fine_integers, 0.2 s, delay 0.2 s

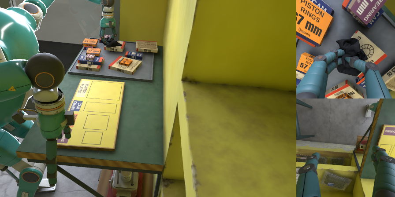R 340 -523 164, 0 -1 -100, 0 100 -1, 126, tips 0 -75 146, 12 74 147, -12 74 147. L 439 452 58, 0 1 -100, 92 39 0, 0, tips 0 5 141, 12 -8 145, -12 -7 145. Base. Camera 472 -971 654, 14 81 -57, 99 -11 9
33970,-52267,16428,-19,-31393,82,12610,0,-7491,14558,1151,7366,14673,-1152,7366,14673,43932,45182,5837,-17315,-26183,-89,0,0,509,14122,1151,-762,14525,-1151,-720,14492,0,0,0

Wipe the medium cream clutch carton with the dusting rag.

33981,-52254,16434,-17,-31393,82,12610,0,-7487,14560,1152,7360,14675,-1152,7360,14675,43423,42622,5716,-17321,-26191,-10,0,0,-1369,13019,1152,1059,13571,-1152,1077,13564,-5,4,0
